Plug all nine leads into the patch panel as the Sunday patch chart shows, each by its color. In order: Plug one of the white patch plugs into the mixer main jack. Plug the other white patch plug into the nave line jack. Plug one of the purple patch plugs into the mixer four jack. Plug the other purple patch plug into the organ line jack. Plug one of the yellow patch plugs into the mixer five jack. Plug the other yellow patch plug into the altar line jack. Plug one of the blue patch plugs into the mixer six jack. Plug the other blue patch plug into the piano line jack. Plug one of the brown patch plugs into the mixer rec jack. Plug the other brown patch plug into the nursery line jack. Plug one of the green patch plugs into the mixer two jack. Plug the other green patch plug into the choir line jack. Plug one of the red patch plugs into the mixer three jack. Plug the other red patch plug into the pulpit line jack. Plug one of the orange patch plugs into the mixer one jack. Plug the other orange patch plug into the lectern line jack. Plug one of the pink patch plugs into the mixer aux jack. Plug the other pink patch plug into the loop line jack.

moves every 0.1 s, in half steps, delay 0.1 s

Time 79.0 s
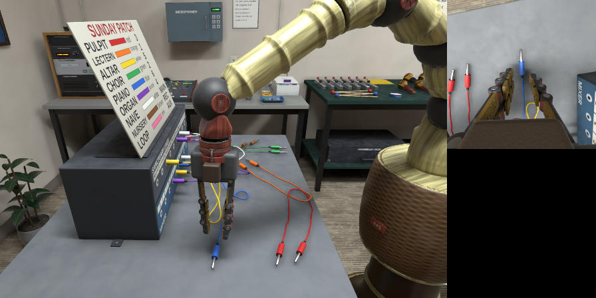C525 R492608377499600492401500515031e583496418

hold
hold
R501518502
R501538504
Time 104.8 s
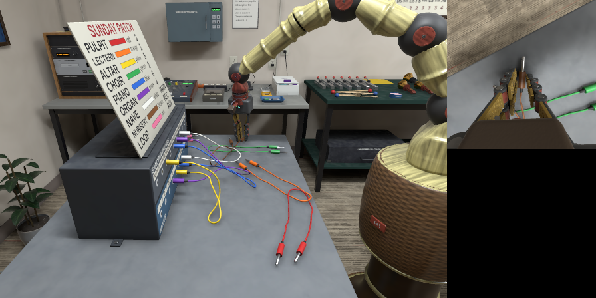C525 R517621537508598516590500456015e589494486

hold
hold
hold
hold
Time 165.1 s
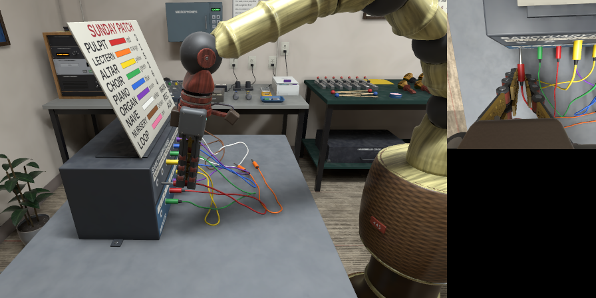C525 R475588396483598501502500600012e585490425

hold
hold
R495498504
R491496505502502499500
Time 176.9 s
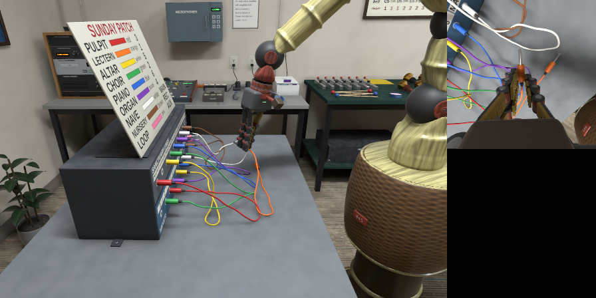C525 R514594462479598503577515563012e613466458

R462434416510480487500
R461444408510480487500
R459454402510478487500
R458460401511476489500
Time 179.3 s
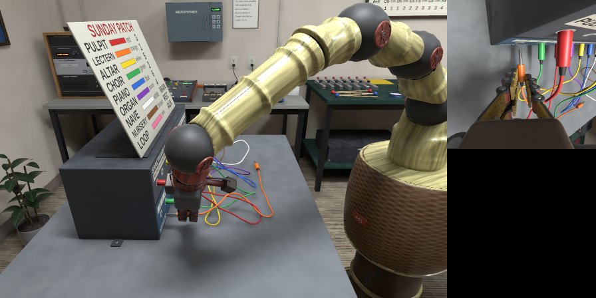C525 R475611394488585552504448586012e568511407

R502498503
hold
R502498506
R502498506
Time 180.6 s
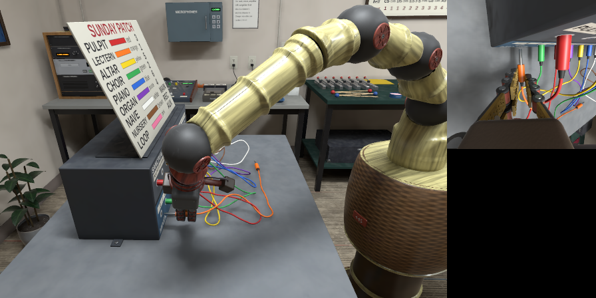C525 R473611394488585552504448586012e567513407

R481496505
R477498503
R471496502
R468496505
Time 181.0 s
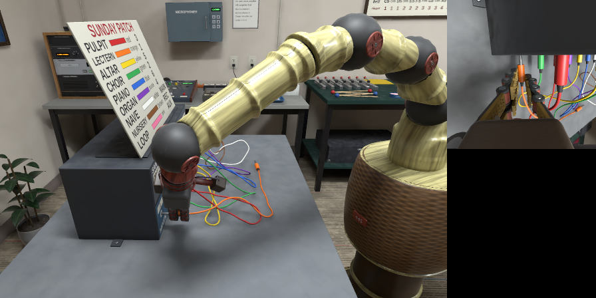C525 R468610394488585552504448585013e564517407

R465496504
R462496504
R467496503
R472496504499496506500
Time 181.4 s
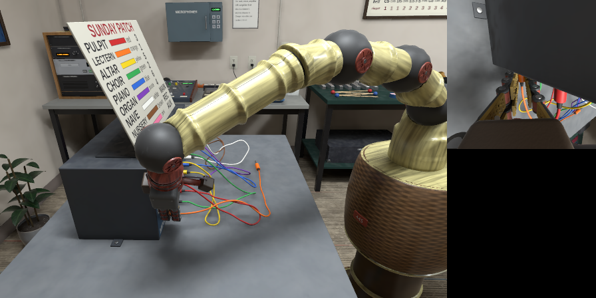C525 R464610394491585553504448585013e559525406

R482496504
R492496503
R500496503
R502496503
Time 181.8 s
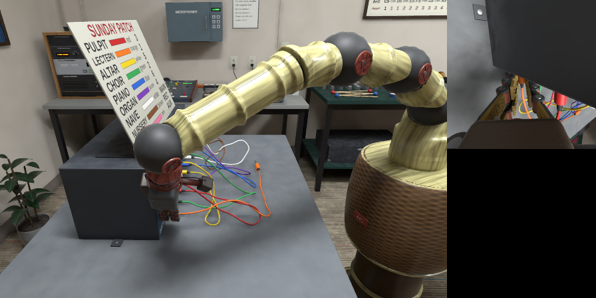C525 R464611394489585552504448585013e560523407

R502494503
R502494503
hold
hold
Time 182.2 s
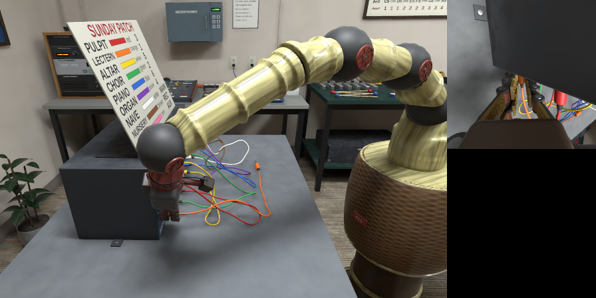C525 R464611394488585552504448585012e561521407

R502494503500500503510
R502494503500500503506
hold
hold
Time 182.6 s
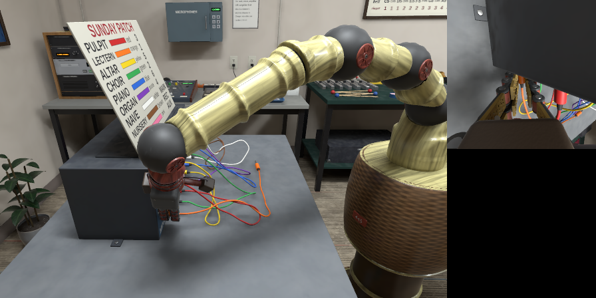C525 R464611394488585552504448586012e561521407

hold
hold
hold
hold
hold
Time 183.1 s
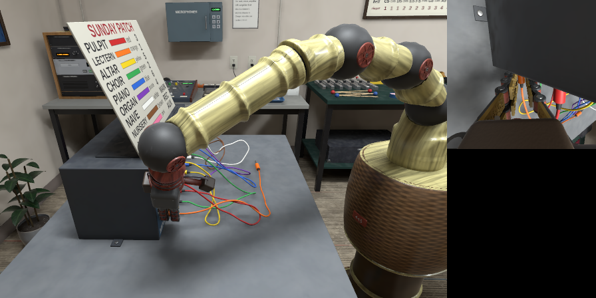C525 R464610394487585552504448586019e562520407

hold
R505488496
R509470485
R520452474
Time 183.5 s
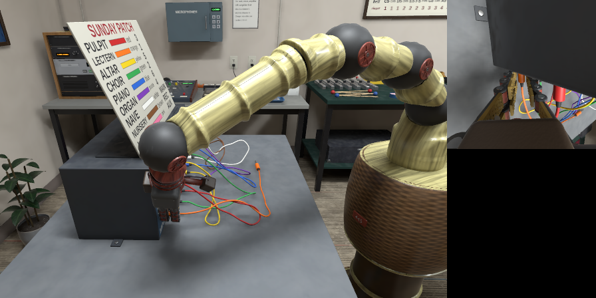C525 R464608393487585552504448586019e562519406

R537442469
R544432468499500498513
R537418473499502498500
R531410491497508500500
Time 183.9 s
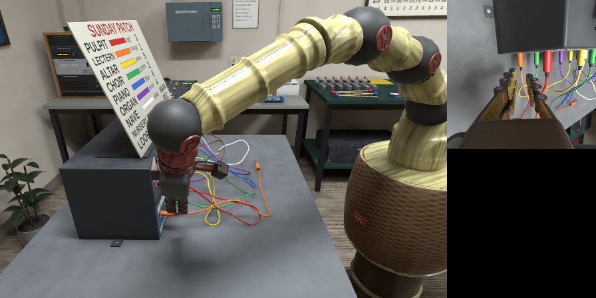C525 R472594386487585551504449586019e568511405

R524404514494518499500
R529418546489530499500
R542452576484542500500
R557488595483548501500
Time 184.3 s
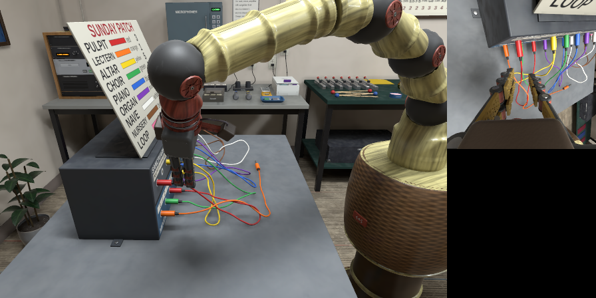C525 R477580391495588548517454587031e571503409

R559510598484548502500
R560522596485548504500
R558530594485546504500
R558532594485546507500
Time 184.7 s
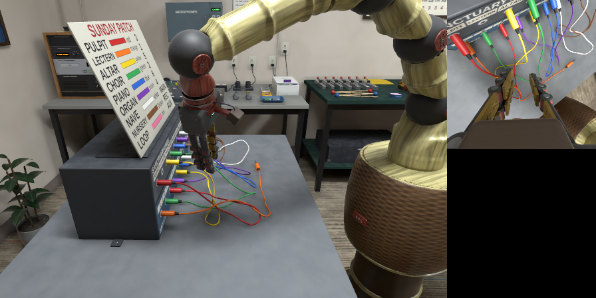C525 R490584413508593535551466579032e579487427

R558532594486544508500
R558532594489544509500
R558532594489544509500
R558534594489544511500
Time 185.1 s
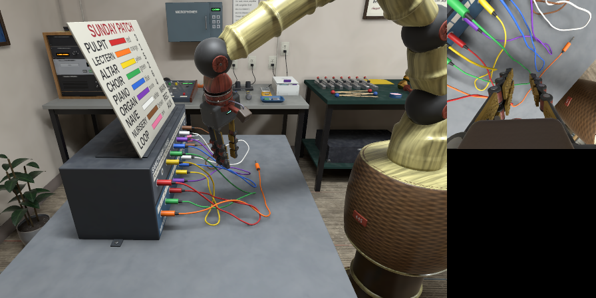C525 R502592433511597523576477561032e587479440

R559532591490544513500
R559532591491544512500
R559532591494544512500
R560534590495544514500
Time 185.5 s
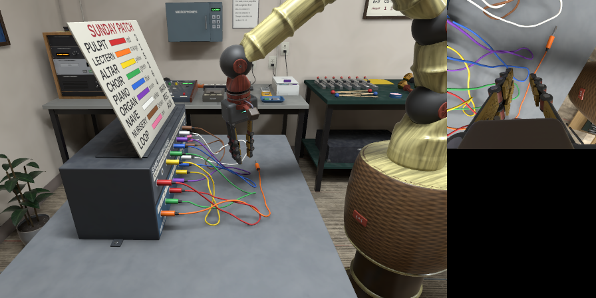C525 R514600453508599513593488534032e596473451

R560532590497544515500
R556528581497540512500
R545522564499532511500
R529514541501520507500
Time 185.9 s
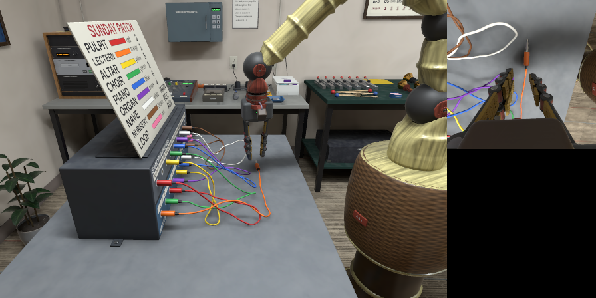C525 R525607470501600508600499506032e605470459

R514506517
hold
R502496499502500499500
hold
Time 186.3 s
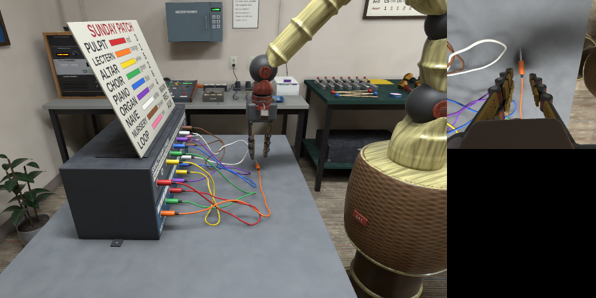C525 R526608472500600509600500503032e605470460

R503496500
hold
hold
R502496496
hold
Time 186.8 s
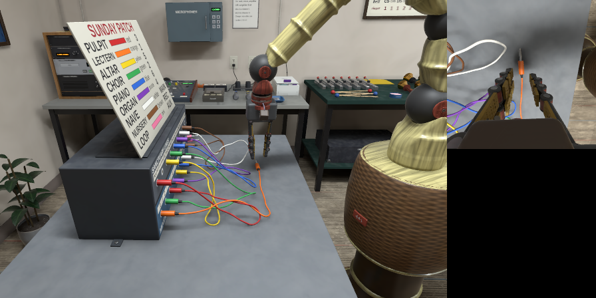C525 R527608472500600509600500503032e605470459

hold
hold
R503516500
R503538500500498503500
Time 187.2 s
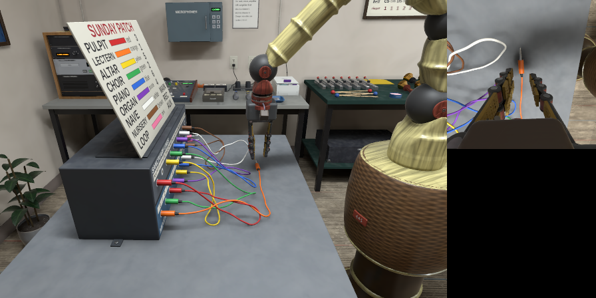C525 R527608472500600509600500503032e605470459

R504550499
R503546500500496500500
R503538500
R503530500
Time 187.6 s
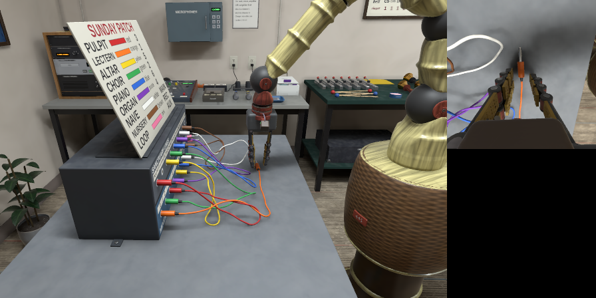C525 R527618472500600509600500505032e599475460

R503514500
hold
hold
R502498499501500502468
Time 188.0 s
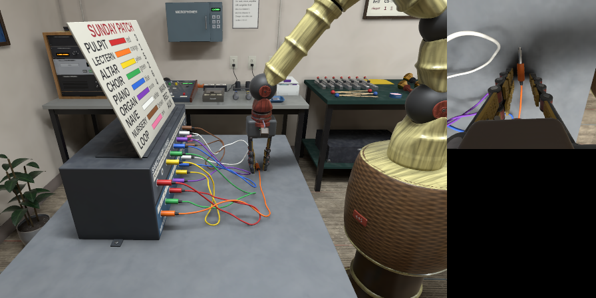C525 R527621472500600509600500505032e598475460

hold
hold
hold
R503498500
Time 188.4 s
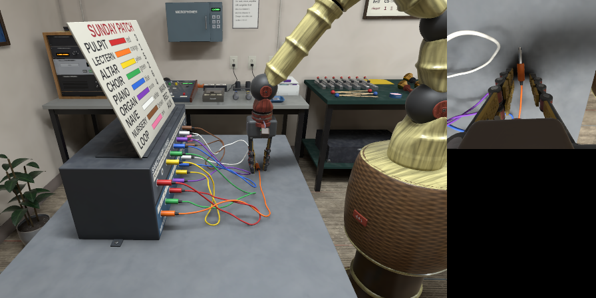C525 R527621472499600509600501505027e598475460

R503498500
hold
hold
hold
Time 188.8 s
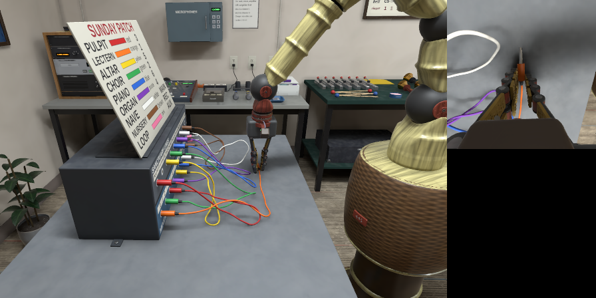C525 R527621472499600509600500505013e598475460

hold
hold
hold
R499470496500498500500
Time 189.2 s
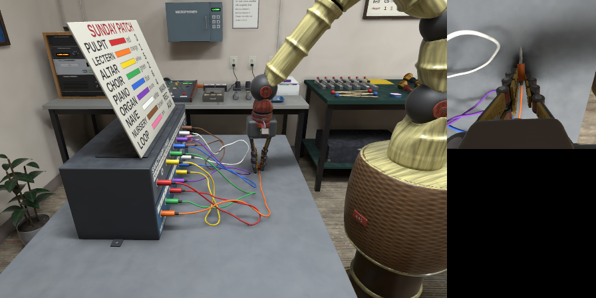C525 R527621472499600509600500505012e598475460

R495442487500492500500
R479426463500474500500
R466430438499456498500
R455434423499446498500
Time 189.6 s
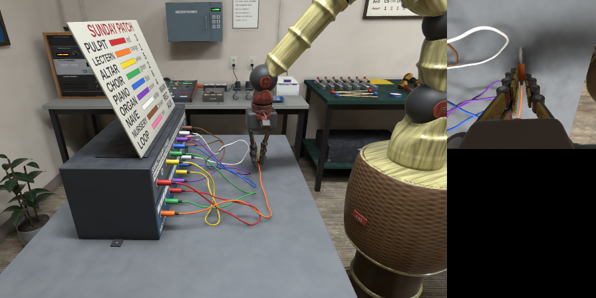C525 R524610467498600509598500518012e603471457

R451436421499442498500
R451438421498442501500
R453440420498442501500
R451442419498442501500
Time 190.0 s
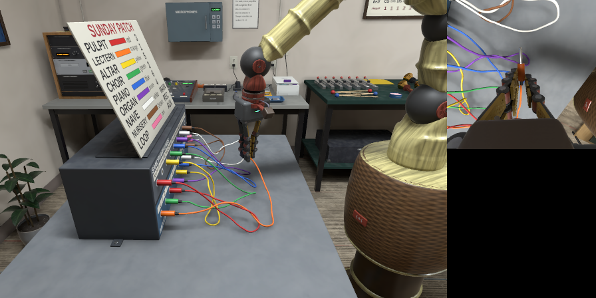C525 R514598450495600508583500556012e604469451

R450446417497442500500
R449450415497442500500
R448454414498442501500
R446458412498442501500
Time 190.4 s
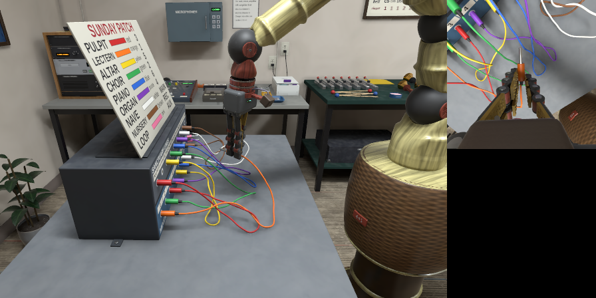C525 R503587431493600505552499586012e599470445

R445464414498444501500
R441474419498448501500
R437486430498454501500
R436506454498468501500
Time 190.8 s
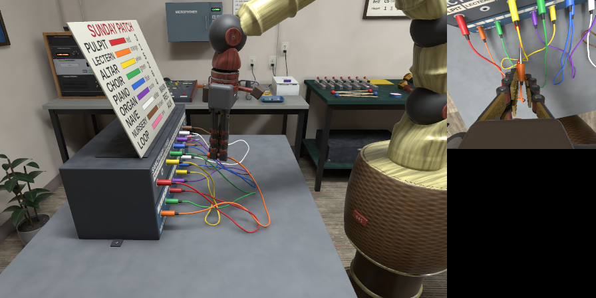C525 R491581413492600502514499599012e590476438

R437524478498482501500
R446534496
R458530505
R478516507
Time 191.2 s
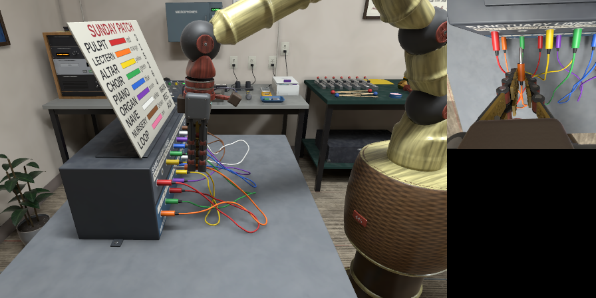C525 R478586408492600501502499600012e579484435

R494502505
hold
hold
hold
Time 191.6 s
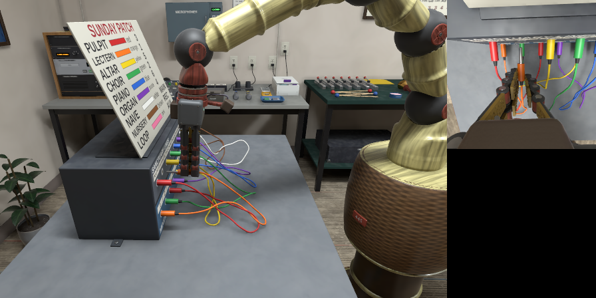C525 R476588408491600501503500600012e579485435

hold
hold
R501496504
hold
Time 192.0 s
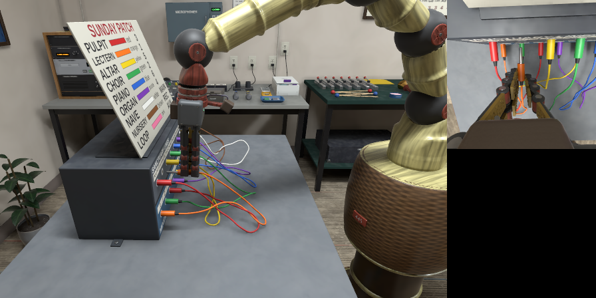C525 R476588408491600501503500600012e578485435

hold
hold
R497498505500498500500
R491498507
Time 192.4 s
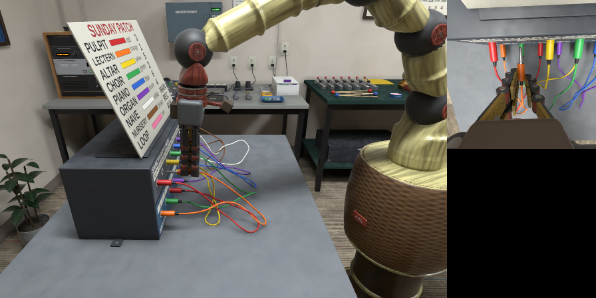C525 R475588409491600501502500600012e578485435

R488496507
R485496504
R481498502
R477498503
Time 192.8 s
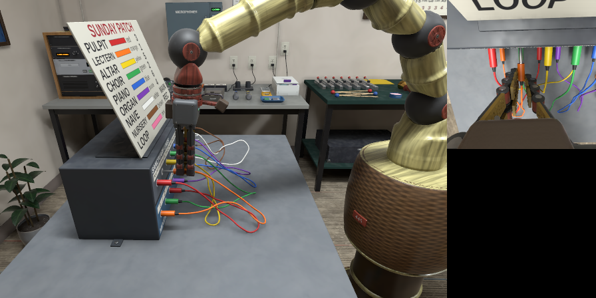C525 R472588409491600501502500600012e575488435

R472496504
R468496505
R464496506500500503500
R461496505
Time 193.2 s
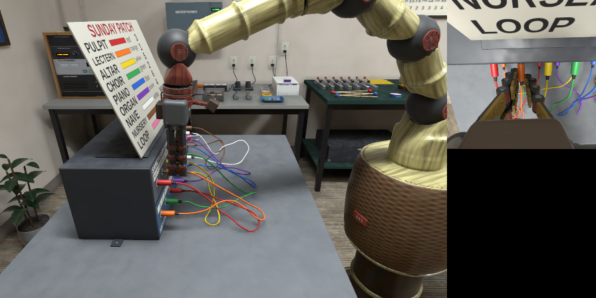C525 R467588409493600501502499600012e570493435

R465496504
R472496504
R480496503
R490496503
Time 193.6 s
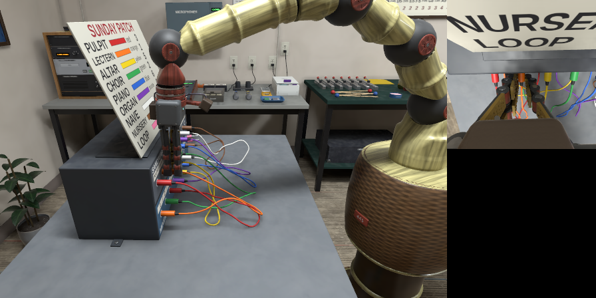C525 R465588409494600501502499600012e567496434

R495496504
R500494503
hold
hold
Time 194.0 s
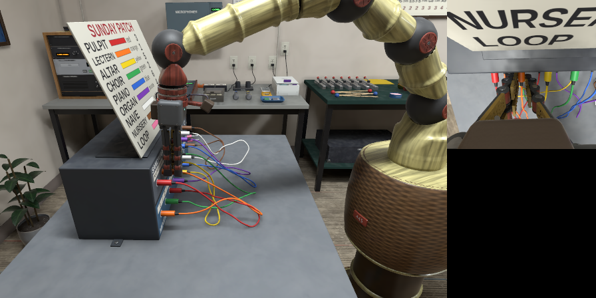C525 R465588409492600501502499600012e569493435

R498494504501500504510
R498494504500500503506
hold
hold
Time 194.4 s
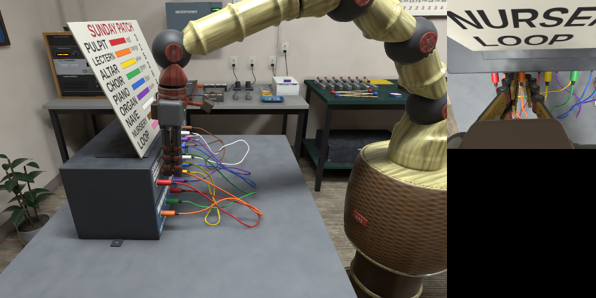C525 R465588409492600501502500600014e569493435

hold
hold
R504490502
R508472501
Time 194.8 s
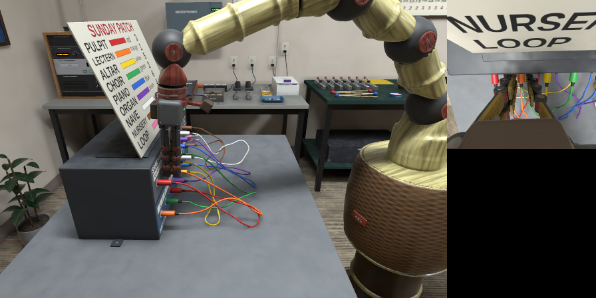C525 R465588410491600501502500600018e570492435

R517452502501500502514
R540442509
R566444517
R584450520
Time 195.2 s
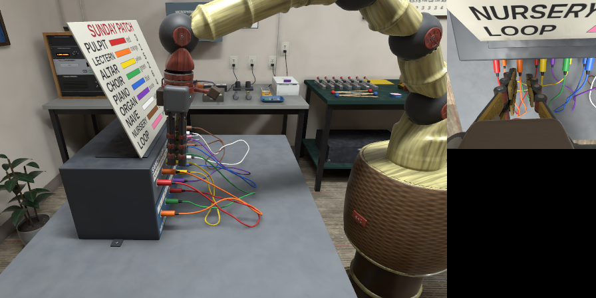C525 R472578411490600501502499600019e579484437

R591458522499500498500
R594462526
R589464526
R576468522
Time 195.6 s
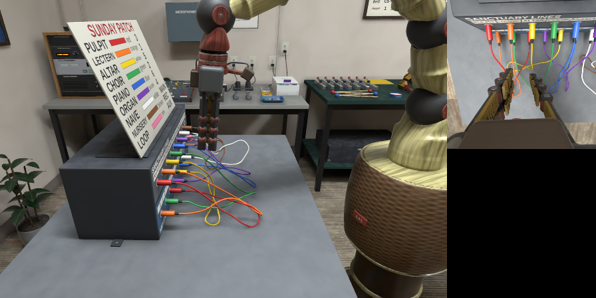C525 R491570416490599500502500600032e596471441

R556476517
R530488509
hold
hold
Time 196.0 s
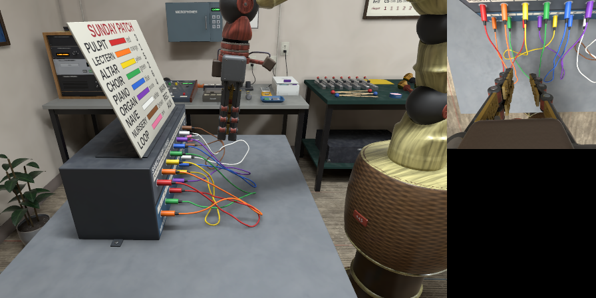C525 R499567418491600501502500600032e603467443

hold
hold
R504494502
R504494502
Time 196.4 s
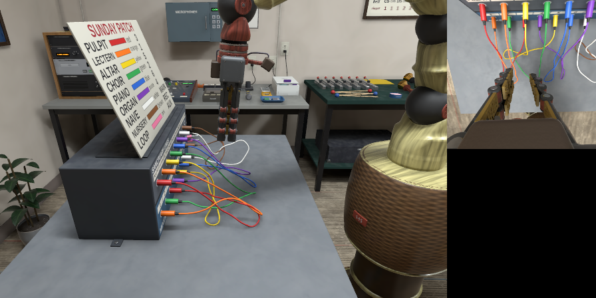C525 R499567418491600501502499600032e603467443

R504492502
R504494502
hold
hold
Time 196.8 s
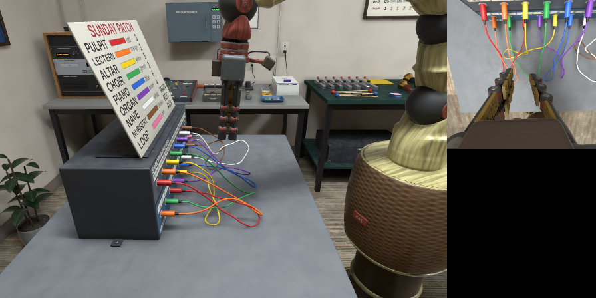C525 R499566418491600501502499600032e603467443

hold
B500496500
B498487500
B496475500
B494463500
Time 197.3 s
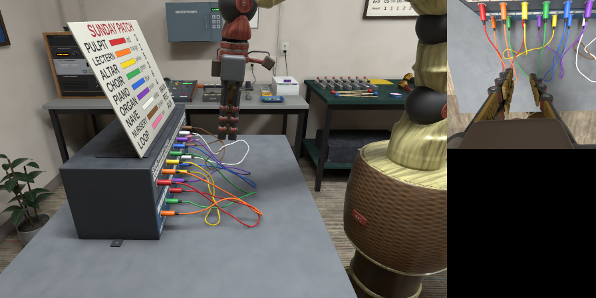C525 R499567420491600501502499600032e602467449

B492453500
B491445500
B491440500
B491439500
